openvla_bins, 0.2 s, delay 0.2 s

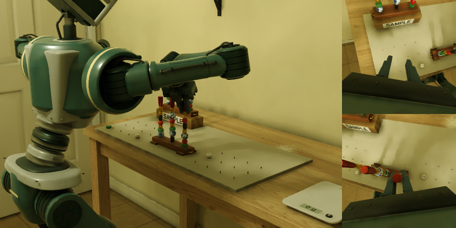R 50 -16 1640, 23 71 66, 91 10 -41, 15. L -176 -96 1923, 49 80 35, 24 26 -94, 36. Base. Camera 590, -1 -96 -26

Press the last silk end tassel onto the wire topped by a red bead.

128 129 128 128 128 128 0 128 128 128 128 128 128 84 128 128 128
